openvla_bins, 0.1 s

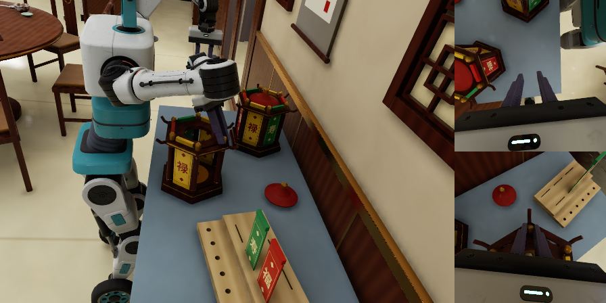R -13 -43 1094, 29 91 29, -58 41 -71, 18. L -104 -333 1328, -14 81 57, -99 -6 -16, 35. Base. Camera 834, 15 -81 -57

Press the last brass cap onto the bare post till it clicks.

128 125 126 128 128 128 0 128 128 128 128 128 128 69 128 128 128
